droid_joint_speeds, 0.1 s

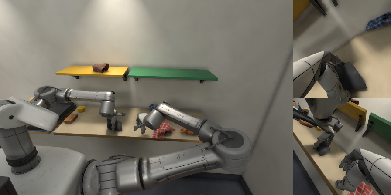R joints 46 106 -39 131 -104 35 -143, 502 -294 68, 29 11 -95, 89 35 31, 38, tips 14 24 134, 25 78 136, 6 78 135, -11 79 131. L joints 101 23 -75 93 -122 96 -80, 586 -108 33, 14 2 -99, -97 -19 -14, 82, tips 11 -2 134, 25 -100 136, 7 -100 135, -11 -101 132. Torso joints 501. Base. Camera -238 -360 622, 91 4 -42, 5 -100 2

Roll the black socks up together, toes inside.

[0.00, 0.00, 0.00, 0.00, 0.00, 0.00, 0.00, 0.64, 0.000, 0.000, 0.000, 0.000, 0.000, 0.000, 0.000, 0.000, 0.000, 0.000, 0.000, 0.000, -0.02, -0.03, -0.05, 0.01, -0.04, -0.01, 0.03, 0.21, 0.000, 0.000, 0.000, 0.000, 0.000, 0.000, 0.000, 0.000, 0.000, 0.000, 0.000, 0.000, -0.001, 0.000, 0.000, 0.00]
